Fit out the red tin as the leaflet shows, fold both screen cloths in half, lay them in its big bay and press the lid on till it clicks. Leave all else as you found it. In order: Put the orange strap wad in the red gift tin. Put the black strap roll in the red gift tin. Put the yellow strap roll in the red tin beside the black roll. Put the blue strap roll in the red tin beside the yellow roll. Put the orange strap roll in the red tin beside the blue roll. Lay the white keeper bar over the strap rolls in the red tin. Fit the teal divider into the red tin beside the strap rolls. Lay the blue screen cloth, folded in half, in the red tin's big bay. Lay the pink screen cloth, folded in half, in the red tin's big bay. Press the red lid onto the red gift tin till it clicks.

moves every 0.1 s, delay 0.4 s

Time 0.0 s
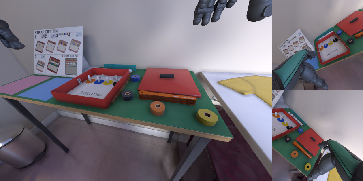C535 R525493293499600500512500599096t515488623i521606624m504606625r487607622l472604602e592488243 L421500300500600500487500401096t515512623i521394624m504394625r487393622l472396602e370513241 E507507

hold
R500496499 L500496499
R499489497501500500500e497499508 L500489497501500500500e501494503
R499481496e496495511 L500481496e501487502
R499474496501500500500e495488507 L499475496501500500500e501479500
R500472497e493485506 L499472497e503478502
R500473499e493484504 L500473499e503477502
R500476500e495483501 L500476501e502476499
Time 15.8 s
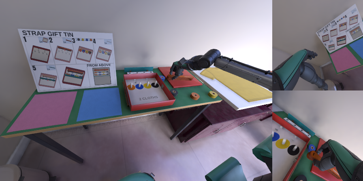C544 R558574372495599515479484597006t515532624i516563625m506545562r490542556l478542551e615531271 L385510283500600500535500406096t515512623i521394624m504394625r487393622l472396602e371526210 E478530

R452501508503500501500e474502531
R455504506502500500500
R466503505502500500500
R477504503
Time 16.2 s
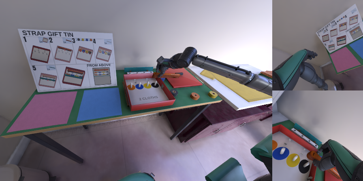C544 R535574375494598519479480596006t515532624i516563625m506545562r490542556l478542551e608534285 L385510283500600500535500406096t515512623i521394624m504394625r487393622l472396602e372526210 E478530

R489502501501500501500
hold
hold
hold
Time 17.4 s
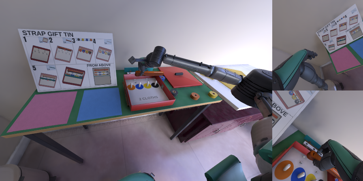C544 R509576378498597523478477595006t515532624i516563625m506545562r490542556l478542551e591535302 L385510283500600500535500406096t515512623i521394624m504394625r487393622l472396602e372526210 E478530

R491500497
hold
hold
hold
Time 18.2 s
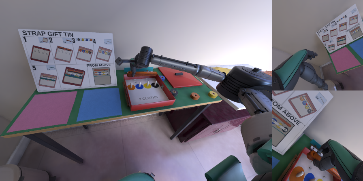C544 R497576375499597523478477595006t515532624i516563625m506545562r490542556l478542551e583537307 L385510283500600500535500406096t515512623i521394624m504394625r487393622l472396602e371526210 E478530

R501520499
R501514500
R500511500
R500508500
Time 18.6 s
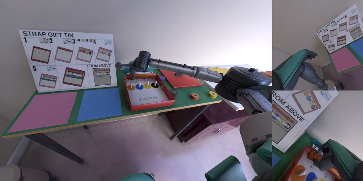C544 R497583375502597523477478595006t515532624i516563625m506545562r490542556l478542551e582539307 L385511283500600500535500406096t515512623i521394624m504394625r487393622l472396602e372526209 E478530

R500505500
hold
hold
hold
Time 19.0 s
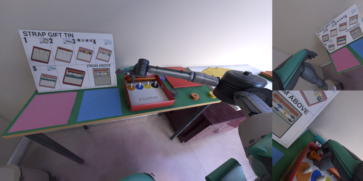C544 R497589375502597523477478595006t515533624i516563625m506545562r490542556l478542551e582541307 L385511283500600500535500406096t515512623i521394624m504394625r487393622l472396602e371526209 E478530

R500501498t501508498i501491498
R500500498t500499500i500499500
R500500498i500501500
R500499499t500498500
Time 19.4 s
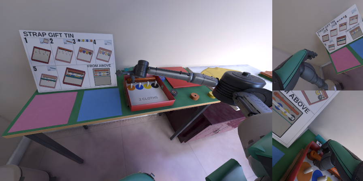C544 R497590376501597523477478595006t515533624i516563625m506545562r490542556l478542551e582541307 L385511283500600500535500406096t515512623i521394624m504394625r487393622l472396602e371526210 E478530

R500490499t500498500i500501499
R501478499t500497500i500502499
R505465499
R511458497499499500500t500496500i500502500m500499504r500499502l500499501e511483496
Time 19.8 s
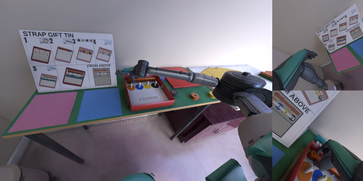C544 R497590375502597523477478595009t515532624i515566626m506545562r490542556l478542551e582541307 L385511283500600500535500406096t515512623i521394624m504394625r487393622l472396602e371526209 E478530

R523461493497497500500t500491500i500507500m500498507r500498506l501498505e523483488
R536472489496496500500t500486500i500512500m500499509l500499504e533488479
R546484487495496501500t500483500i500516500l501498504
R550494485495495501500i500511500m500501504r500500502l501498503
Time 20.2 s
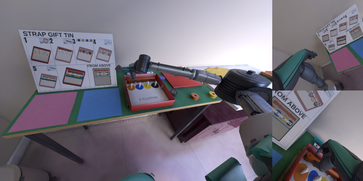C544 R499579374501597523476478595013t515529624i515568625m506545562r490542556l478542551e584536306 L385511283500600500535500406096t515512623i521394624m504394625r487393622l472396602e371526210 E478530

R550500485495495500500m500500503r500500502l501499503
R550502485494495500500r500500502
R550504486494495500500r500500502
R550507486495495499500r500500502l500500502
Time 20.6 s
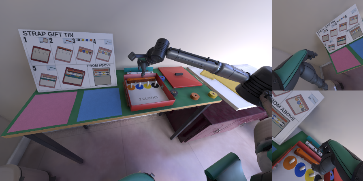C544 R512569370500598518472482594031t515515624i515580625m506543571r490540562l478540555e595533298 L385510283500600500535500406096t515512623i521394624m504394625r487393622l472396602e372526210 E478530

R549510485495495499500
R547513485495496500500
R545515487495496500500
R542516489495496499500
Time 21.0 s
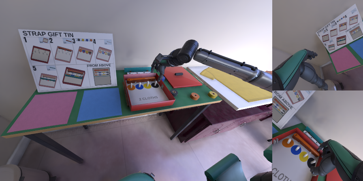C544 R533569363498599511465489593041t515509624i515585625m506543574r490540564l479539558e610532282 L385510283500600500535500406096t515512623i521394624m504394625r487393622l472396602e371526209 E478530

R532514491496497499500e506503481
R522511493497498500500e504504486
R511505497499499500500e502499492
Re500497499
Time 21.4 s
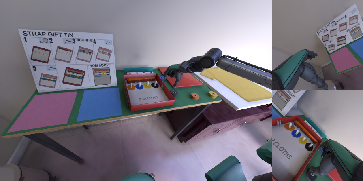C544 R556576356498600503458496590041t515509624i515585625m506543574r490540566l478539560e618530263 L385510283500600500535500406096t515512623i521394624m504394625r487393622l472396602e371526210 E478530

hold
R499499500
R500501500
R500507500
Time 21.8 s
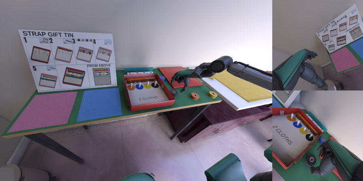C544 R564579353498600500455499589041t515509624i515585625m506543574r490540566l478539560e619531259 L385510283500600500535500406096t515512623i521394624m504394625r487393622l472396602e371526210 E478530

R500514500
R500519500
R500520501
R500517500
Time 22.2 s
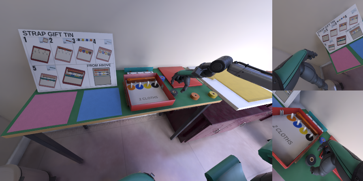C544 R564580353499600500455499589041t515509624i515585625m506543574r490540566l478539560e619530259 L385510283500600500535500406096t515512623i521394624m504394625r487393622l472396602e371526210 E478530

R501513500
R501507500
hold
R500500499
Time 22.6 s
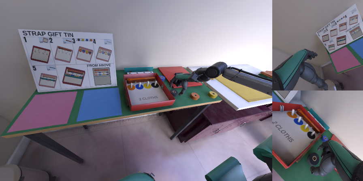C544 R564587354499600500455499589041t515509624i515585625m506543574r490540566l478539560e619530260 L385510283500600500535500406096t515512623i521394624m504394625r487393622l472396602e371526210 E478530

Rt500503500i500496500
Rt500509500i500491500
Rt500512500i500487500
Rt500511500i500488500
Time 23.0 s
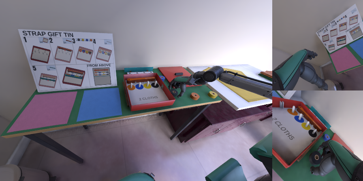C544 R564591354499600500455499589041t515509624i515585625m506543574r490540566l478539560e619530260 L385510283500600500535500406096t515512623i521394624m504394625r487393622l472396602e371526210 E478530

Rt500505500
Rt501501500i501497500l500500499
Rt501506499i501494499m500500497r500501498l501501498
Rt501510498i501491498r500500497l501500497
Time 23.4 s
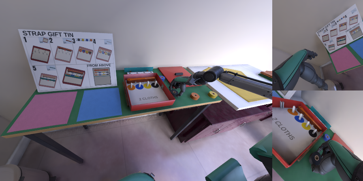C544 R564591354499600500455499589028t515517624i515576625m506543574r490540566l478539560e619530260 L385510283500600500535500406096t515512623i521394624m504394625r487393622l472396602e371526210 E478530

Rm500500497r500500497l501501497
Rt501513498i501488498m500500497r500500497
Rm500500497r500500497l501500498
Rm500500497r500500497l500500498
Rm500500497l500500498
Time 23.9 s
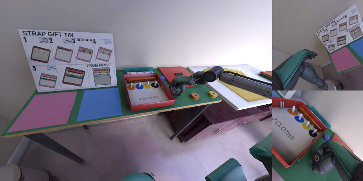C544 R564591354499600500455499589027t515517624i515574625m506543572r490540564l479539557e619530260 L385510283500600500535500406096t515512623i521394624m504394625r487393622l472396602e371526210 E478530

R500498500m500500497r500501497l500500498
R499489501
R496479502m500500497r500501498l500501498
R488470507
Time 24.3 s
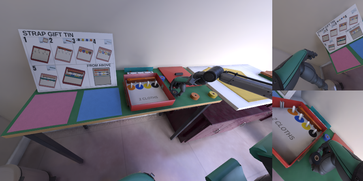C544 R564591354499600500455499589027t515517624i515574625m507543567r490540560l479540554e619530260 L385510283500600500535500406096t515512623i521394624m504394625r487393622l472396602e371526210 E478530

R479466514500501500500
R468474522500502500500m500501499r500501499l500501499
R460487526500502500500
R458497528500502500500
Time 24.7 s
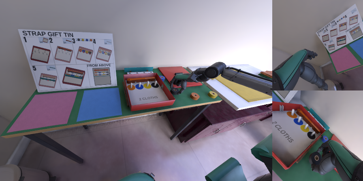C544 R562583355499600500455499589027t515517624i515574625m507543564r490541557l478541552e618530261 L385510283500600500535500406096t515512623i521394624m504394625r487393622l472396602e371526210 E478530

R460502526500502500500m500501500r500501499
R469504520
R479504513501501500500e486499520
R490502506
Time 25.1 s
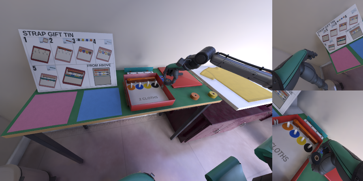C544 R549576364498600500457500591027t515517624i515574625m507544563r490542557l478541551e614531273 L385510283500600500535500406096t515512623i521394624m504394625r487393622l472396602e371526210 E478530

hold
hold
hold
R500506500
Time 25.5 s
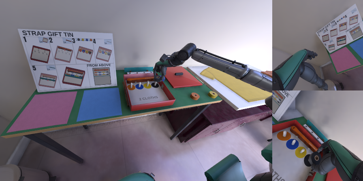C544 R537577372499600500459500591027t515517624i515574625m506545563r490543556l478542551e606533287 L385510283500600500535500406096t515512623i521394624m504394625r487393622l472396602e372526209 E478530

R500511500
R500513500
R500513500
R500515500
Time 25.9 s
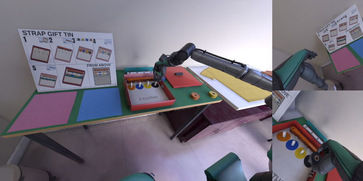C544 R537578372499600500459499591027t515517624i515574625m506545563r490543556l478542551e606533287 L385510283500600500535500406096t515512623i521394624m504394625r487393622l472396602e371526210 E478530

R500516499
R500516499
R500513499
R500508500
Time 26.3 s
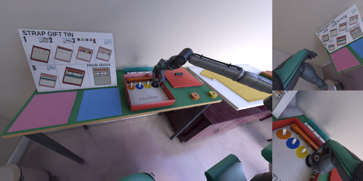C544 R537584372499600500459499591027t515517624i515574625m506545563r490543556l478542551e606534287 L385510283500600500535500406096t515512623i521394624m504394625r487393622l472396602e371526210 E478530

hold
hold
hold
Rt500509499i501491499
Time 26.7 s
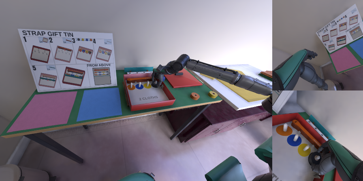C544 R537590372499600500459499591027t515517624i515574625m506545563r490543556l478542551e606535287 L385510283500600500535500406096t515512623i521394624m504394625r487393622l472396602e371526210 E478530

Rt500503500i500497500
Rt500499500i500501500
Rt500499500i500501500
Rt500498500i500502500
Rt500498500i500502500
Rt500497500i500503500
Rt500499500i500503500m500499504r500498502l500499502
Rm500500506r500497504l501497503
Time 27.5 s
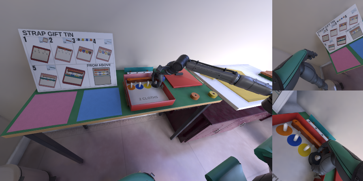C544 R537590372499600500459499591030t515516624i515576625m506545563r490543556l478542551e606535288 L385510283500600500535500406096t515512623i521394624m504394625r487393622l472396602e372526210 E478530

Ri500502500m500500506r500498506l501498505
R500498500m500499504r500501504
R501490500r500501503
R504481499t500498500i500504500l500500501
R514473497500499500500t500495500i500505500m500500502r500500502l500500502
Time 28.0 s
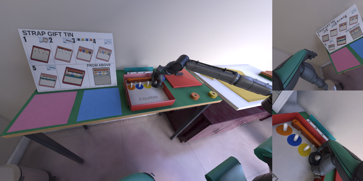C544 R537590372499600500459499591033t515514624i515579625m506544568r490540559l478539553e606535288 L385510283500600500535500406096t515512623i521394624m504394625r487393622l472396602e371526210 E478530

R525471495500497500500m500500503
R538479494500496500500r500500502l500500502
R546491493500496500500m500500502
R549498492500496500500
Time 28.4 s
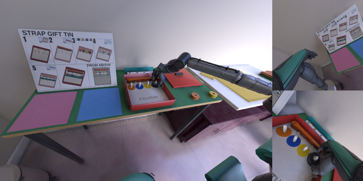C544 R538584372499600500459499591035t515513624i515582626m507543571r490541563l479539557e607533285 L385510283500600500535500406096t515512623i521394624m504394625r487393622l472396602e372526210 E478530

R549500492499496500500r500499501
R549500492499496500500
R550500492500496500500
R550500492500495499500
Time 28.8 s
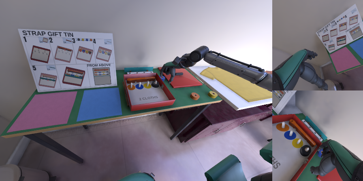C544 R555577369499600501454499589040t515509624i515585625m506543574r490541565l478539559e614532274 L385510283500600500535500406096t515512623i521394624m504394625r487393622l472396602e371526210 E478530

R549500491500495499500
R549500492500496500500
R549500492500496500500e504503487
R549499492499495500500e502505491
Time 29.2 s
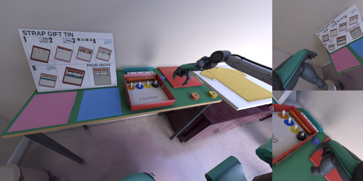C544 R576577365498600501449499586041t515508624i515585625m506543574r490540566l478539559e618530264 L385510283500600500535500406096t515512623i521394624m504394625r487393622l472396602e372526210 E478530

R550499492499495499500
R550501492499496499500
R549500492500496500500
R547502492500496500500
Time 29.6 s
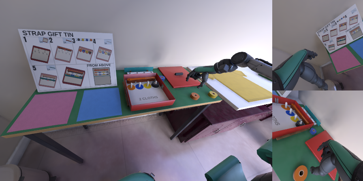C544 R595578362499600501444499583041t515508624i515585625m506543574r490540566l478539559e619531259 L385510283500600500535500406096t515512623i521394624m504394625r487393622l472396602e372526209 E478530

R543504493500496499500
R533504495500497499500
R522504496500498499500
R510502498
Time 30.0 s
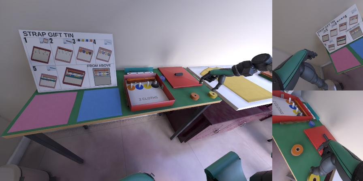C544 R619578358498600500438499578041t515508624i515585625m506543574r490540566l478539559e619532259 L385511283500600500535500406096t515512623i521394624m504394625r487393622l472396602e371526209 E478530

R503500499
hold
hold
R500507500
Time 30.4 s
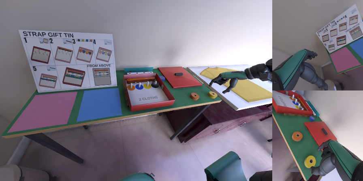C544 R631580356499600501435499576041t515508624i515585625m506543574r490540566l478539559e618532262 L385511283500600500535500406096t515512623i521394624m504394625r487393622l472396602e371526209 E478530

R501515499
R501519499
R500520499
R500517499
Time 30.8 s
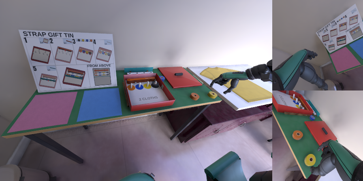C544 R631581355500600501435499576041t515508624i515585625m506543574r490540566l478539559e618532262 L385511283500600500535500406096t515512623i521394624m504394625r487393622l472396602e371526209 E478530

R500513500
R500507500
hold
hold
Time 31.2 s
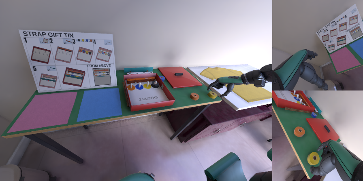C544 R632589355500600501435499576041t515508624i515585625m506543574r490540566l478539559e618532262 L385511283500600500535500406096t515512623i521394624m504394625r487393622l472396602e371526209 E478530

Rt500503500i500498500
Rt500509500i500492500
Rt500512500i500488500
Rt500511500i500488500
Rt500505500i500491500
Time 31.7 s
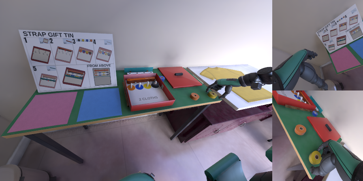C544 R632591355500600501435499576040t515509624i515585625m506543574r490540566l478539559e618533263 L385511283500600500535500406096t515512623i521394624m504394625r487393622l472396602e371526209 E478530

Rt501501499i501496499
R500500500t501506499i501493498m500500497r500500498l501500498
Rt501511498i501490498r500500497
Rm500500497l501501497
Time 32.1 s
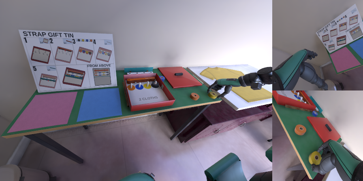C544 R632591355500600501435499576028t514517625i515576626m507543574r490540566l478539559e618533262 L385511283500600500535500406096t515512623i521394624m504394625r487393622l472396602e371526209 E478530

Rt501513498i501489498m500500497r500500497
Rm500500497r500500497l500500498
Rm500500497l500500498
Rm500500497r500500497l500500498
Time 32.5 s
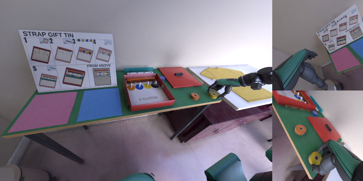C544 R632591355500600501435499576028t515517624i515575625m507543571r491540563l479539557e618533262 L385511283500600500535500406096t515512623i521394624m504394625r487393622l472396602e371526209 E478530

R500498500
R499490500m500500497r500501497l500501498
R496480500
R487470501500501500500
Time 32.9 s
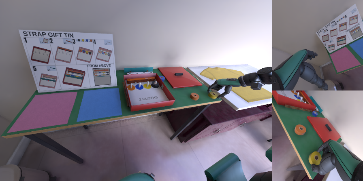C544 R632591355500600501435499576027t515517624i515575625m507544567r491540560l479540554e618533262 L385511283500600500535500406096t515512623i521394624m504394625r487393622l472396602e371526209 E478530

R477466502500502500500m500501498r499501499l500501499
R464474504500503500500
R455485505500503500500e502501492
R450494506500504500500t500512499r500501499
